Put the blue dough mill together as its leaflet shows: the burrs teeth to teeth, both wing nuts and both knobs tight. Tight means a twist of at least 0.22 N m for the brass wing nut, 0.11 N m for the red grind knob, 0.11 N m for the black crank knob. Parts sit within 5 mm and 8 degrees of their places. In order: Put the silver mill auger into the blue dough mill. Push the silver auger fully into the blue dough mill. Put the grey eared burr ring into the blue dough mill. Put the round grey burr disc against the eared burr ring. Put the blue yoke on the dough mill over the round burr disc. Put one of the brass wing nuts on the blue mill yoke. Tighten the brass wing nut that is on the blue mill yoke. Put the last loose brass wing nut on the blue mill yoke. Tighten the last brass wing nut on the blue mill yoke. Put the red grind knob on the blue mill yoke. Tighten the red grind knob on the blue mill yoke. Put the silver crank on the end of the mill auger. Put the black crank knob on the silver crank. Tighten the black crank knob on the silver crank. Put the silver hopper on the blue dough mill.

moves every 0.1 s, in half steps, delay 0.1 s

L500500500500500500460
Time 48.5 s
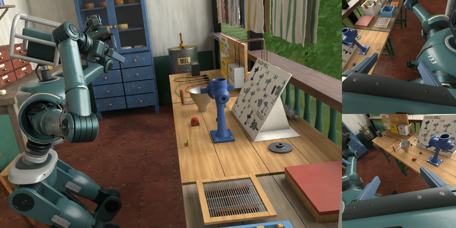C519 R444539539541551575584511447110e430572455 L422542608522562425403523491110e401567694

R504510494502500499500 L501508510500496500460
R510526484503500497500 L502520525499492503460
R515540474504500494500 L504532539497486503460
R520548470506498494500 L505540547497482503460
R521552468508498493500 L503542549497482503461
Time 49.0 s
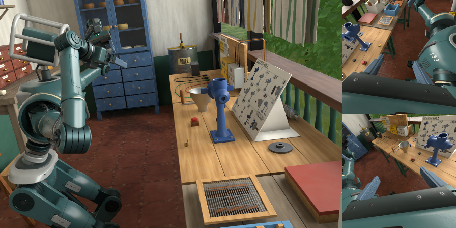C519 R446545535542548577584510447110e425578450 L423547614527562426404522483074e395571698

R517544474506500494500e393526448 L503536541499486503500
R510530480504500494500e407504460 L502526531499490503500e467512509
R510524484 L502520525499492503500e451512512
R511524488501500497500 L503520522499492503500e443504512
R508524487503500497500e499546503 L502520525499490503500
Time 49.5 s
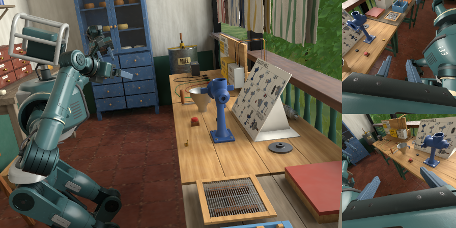C519 R450555529544542579585509448110e404585439 L423555623533561428406519472040e380577703

R510522484503500497500 L503518522499492503500
R510524484503500497500 L503518522498492501500
R514534479504500494500 L503528535499488503500
R523554467506498492500e529626552 L505546555497480503500
R530572455510498491500 L506558572496474506500
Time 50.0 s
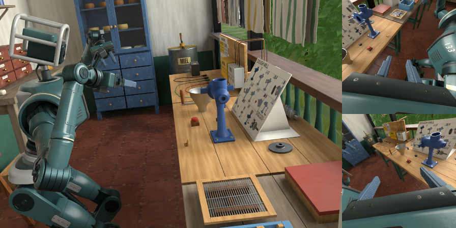C519 R453562525546537581586507449110e408601443 L424561631539561431408517463040e363578704

R532580450511500488500 L507564580496472506500
R533584447511500488500 L506568584496472506500
R536584449509500489500 L506570584496470506500e413496459
R534582449509500489500 L506568584496470506500
R533578452509500489500e449560550 L506570584496470508500
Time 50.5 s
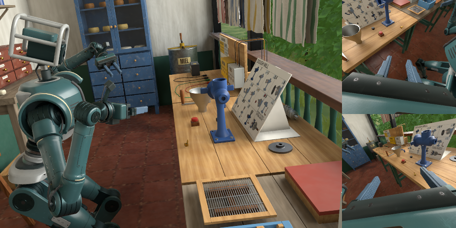C519 R461583511548524584587503450110e403635461 L426578651553560439420510441040e329573695

R530570455510500491500e455542537 L507570586496470508500
R524554465508500491500 L507570586496470506500
R515538476504500494500 L506568584496470506500
R507518489 L505564580496472506500
L504558572497474505500
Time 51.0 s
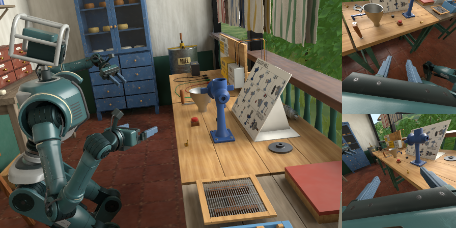C519 R467598502549515586587500450110e394646472 L427596673564560452438503422040e318573688

R500500500 L504546558497478505500
L502532539499486504500
hold
L502504506
L500500500
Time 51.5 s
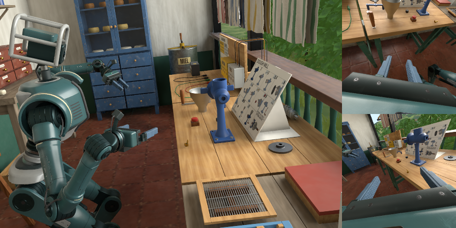C519 R467598502549515586587500450110e394646472 L427605684568562460449500414040e317572687

L500500500
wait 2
R500498500 L500498500
R500486500e501486502 L500486500e500488500
R500468500e501468502 L500468500e500470500
R500454500e502454499 L500454500e500456500
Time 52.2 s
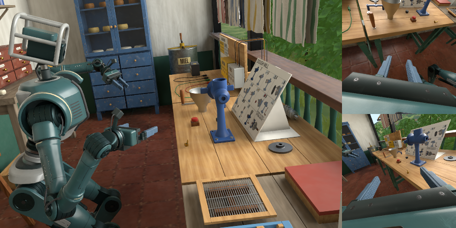C519 R467596502549515586587500450110e394645472 L427603684568562460449500414040e317571687

R500448500e505452496 L500446500e500454500
R500448500e505452496 L500448500e500456500
R500452500e501454497 L500454500e500456500
R500460500e498458501 L500460500e500456500
R500472500e494464506 L500472500e499458498
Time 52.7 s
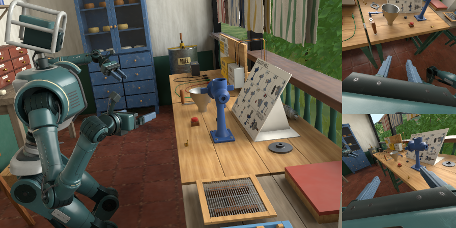C519 R467583502549515586587500450110e395633471 L427590684568562460449500414040e317559687

Re494482508 L500488500
hold
hold
hold
hold
hold
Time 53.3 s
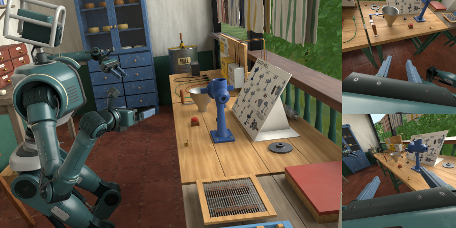C519 R467581502549515586587500450110e394629472 L427587684568562460449500414040e317554687

B502503496
B505507490
B508511484
B511515478
B514518472
B518522466
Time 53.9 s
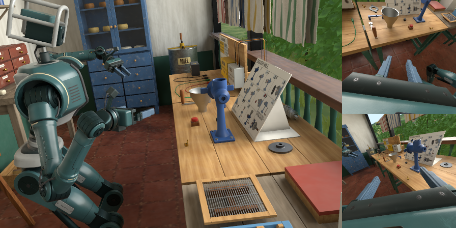C519 R466580502553515584585500447110e392629475 L434587686566562457445500416040e325554693

B521526461
B523529457
B524531453
B526533449
B528535446
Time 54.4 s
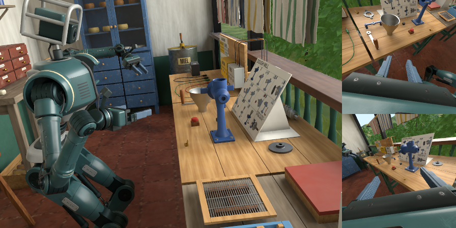C519 R465580502566515574575500434110e387629489 L463587688558562447432500426040e360554715

B530537444
B531538442
B532538441
B532538440
B531538441
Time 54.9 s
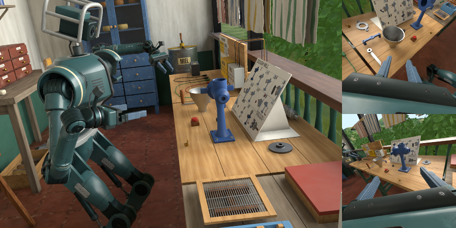C519 R463580503578515561561500421110e385629502 L496587686547562437420500440040e396554730

B530538442
B530537444
B529535446
B527533448
B525531452
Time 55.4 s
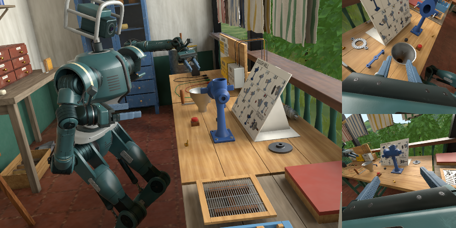C519 R462580503590515542542500409110e385629522 L535587675532562428408500460040e451554740

B523529456
B520526461
B517522466
B514519472
B512515477
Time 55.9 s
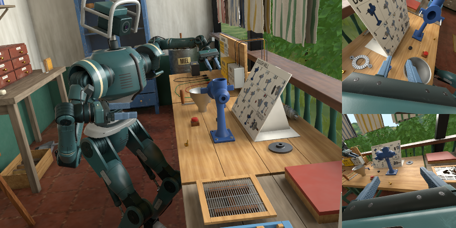C519 R461580504594515529529500404110e387629531 L557587664522562424404500472040e478554740

B509511483
B505507489
hold
hold
hold
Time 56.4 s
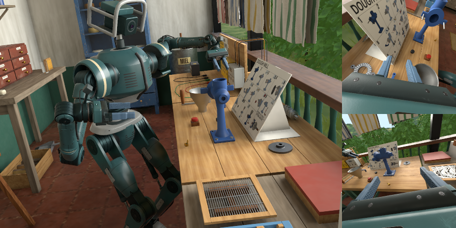C519 R460580504596515524524500403110e388629536 L565587658518562423403500478040e490554740

hold
hold
L517510501500496500500
L538520500503492501500
L559532500503486501500
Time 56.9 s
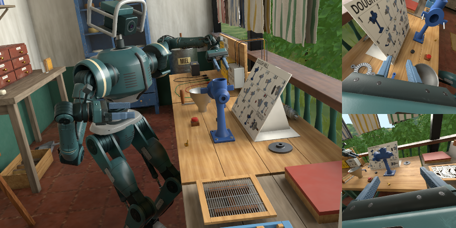C519 R460580504596515524524500403110e388629536 L565588659519562424403500477040e491554739

L574538501503482501500
L583542503503480501500
L587544503503480501500
L587546502503478501500
L589546503504478501500
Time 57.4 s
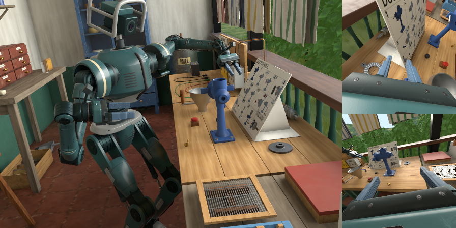C519 R460580504596515524524500403110e388629536 L584598659528564428407499463040e504554736

L587546502504480501500
L587546502504482501500
L578544496505488496500
L568542491507496489500
L555540482510508484500
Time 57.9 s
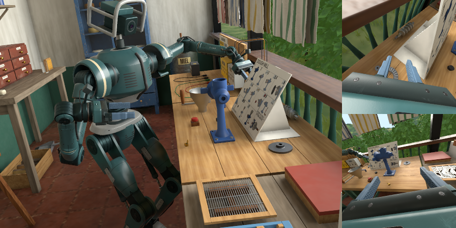C519 R460580504596515524524500403110e388629536 L606610659539566436414501449040e520558730

L546538475512518479500
L541538470513524475500
L538538469513528475500
L538538469513528475500
L538536469513528475500
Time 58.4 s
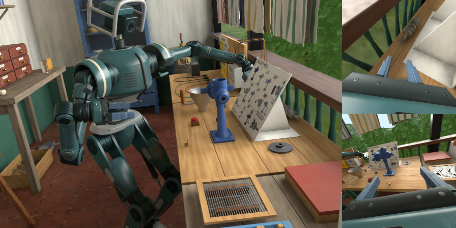C519 R460580504596515524524500403110e388629536 L619621652540565436408524468040e534566720

L536536469511526475500
L533534471512524477500
L528528476509520482500
L520518483508516485500
L510510493
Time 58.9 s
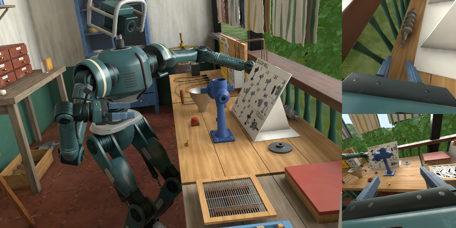C519 R460580504596515524524500403110e388629536 L628630645538564433410543490040e541573710

L503504497
L502500499500500500500
L500500500
hold
hold
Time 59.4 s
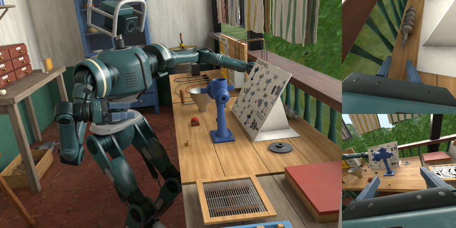C519 R460580504596515524524500403110e388629536 L629631644538564433411545493040e542573710

hold
L501502489499502503490
L503502478497502505500
L505504463496504508500
L505506456497506509500
L505506450495506512500
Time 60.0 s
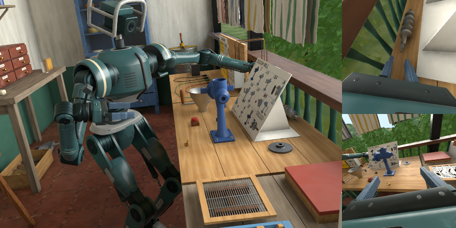C519 R460580504596515524524500403110e388629536 L629632639534564431409542495030e544575707

L504506448495506512500
L505508450495506512500e521508453
L504512455497504509500
L504512461498502507500
L502514468
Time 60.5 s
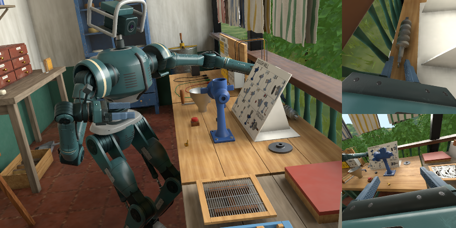C519 R460581504596515524524500403110e388629536 L631634627524565428405532498030e550578695

L502512474
L501512479500500500500
L500510485
L499506490
hold
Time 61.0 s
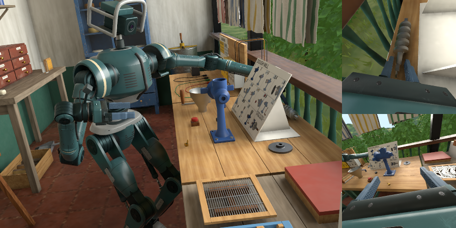C519 R460580504596515524524500403110e388629536 L631637621523565427405531498030e552580690

L500502500
L501502502501500502479
hold
L499500498500500500500
hold
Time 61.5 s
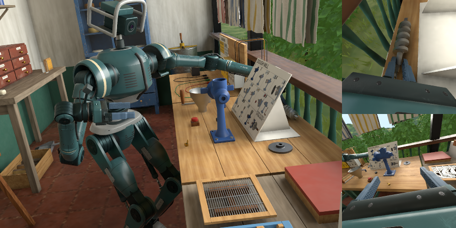C519 R460580504596515524524500403110e388629536 L631637621523565428405531498015e552580689

L500500500
hold
L500500500500500500493
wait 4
L500500506502500499500
L499500515504498501500
L499500530508498499500
L500502538510496499500
L501502542513496500500
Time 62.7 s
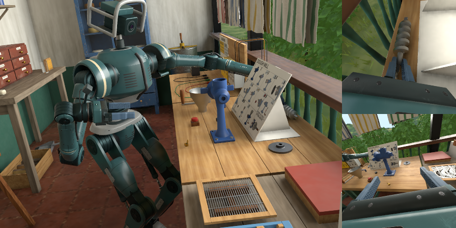C519 R460581504596515524524500403110e388629536 L631637623523567429405531498015e551579691

L500502544513496502500
L499502551515496501500
L500502552519494500500
L499504557521494500500
L499504557520492502500
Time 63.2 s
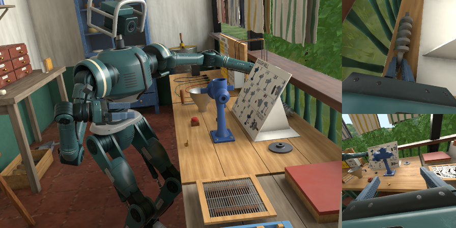C519 R460580504596515524524500403110e388629536 L630637635526575439405531498015e549576697

L498506559521492501500
L500506559521494501500
L498508559521494501500
L499508561521492501500
L499508561521492501500
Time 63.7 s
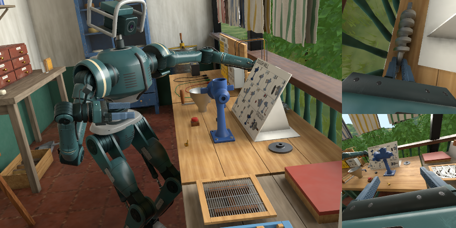C519 R460581504596515524524500403110e388629536 L630637649529584453405531498015e547572702

L499510561522494503500
L499510561524494503500
L497512562524492503500
L499512561521492501500
L497512558521494501500
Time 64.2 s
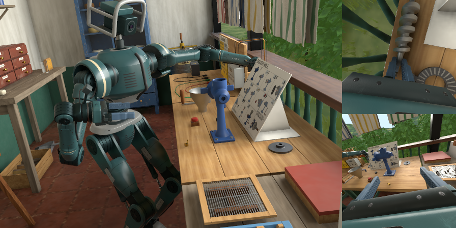C519 R460581504596515524524500403110e388629536 L630636665531591472405532497015e544569707

L497514556522494503500
L498514553520494504500
L499516549518494503500
L498516545516496503500
L498516539514496504500
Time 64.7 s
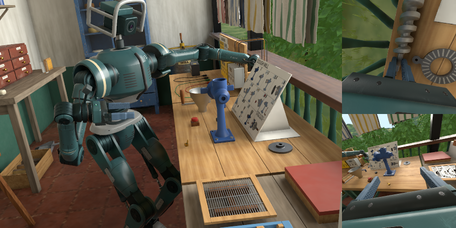C519 R460581504596515524524500403110e388629536 L630636677533594487405532497015e543568709

L498516532512496505500
L499516521509498503500
hold
hold
L499514504
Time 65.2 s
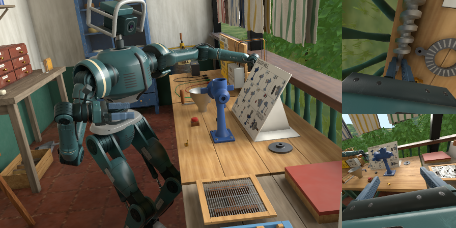C519 R460581504596515524524500403110e388629536 L629636681532594492405532497015e543568709

L499512504503500501500
L499510504
L499508503501500502500
L501506502
L500504500500500500540
L500502500500500500540
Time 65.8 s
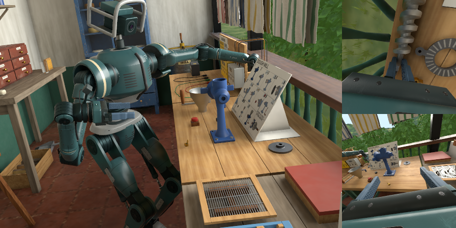C519 R460581504596515524524500403110e388629536 L629636681532594492405532497015e543568710

L500502500500500500540
hold
hold
hold
hold
